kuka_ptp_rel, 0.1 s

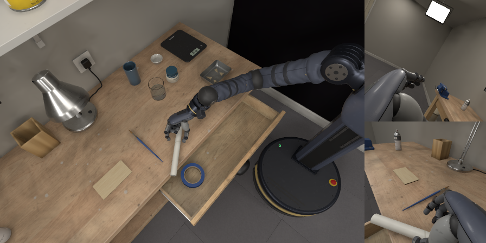R joints 6 45 20 99 34 -67 56, 553 -540 226, 47 27 -84, 59 -81 7, 30, tips 15 15 124, 15 77 125, 6 44 74, -10 40 65, -21 39 59. L joints 32 22 -13 125 33 -57 77, 573 91 473, 42 -88 -24, -89 -35 -29, 96, tips 15 12 123, 21 -106 124, 4 -106 125, -13 -107 122, -28 -104 102. Torso joints 697. Camera 759 -241 1029, -31 -37 -88, -68 73 -7

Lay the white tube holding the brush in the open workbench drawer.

R: PTP_REL {A1 0.61, A2 -0.57, A3 -0.97, A4 -0.60, A5 -0.84, A6 0.53, A7 0.20}
R: GRIP(26.7)
L: PTP_REL {A1 -0.01, A2 0.02, A3 0.01, A4 -0.05, A5 0.04, A6 0.05, A7 -0.03}
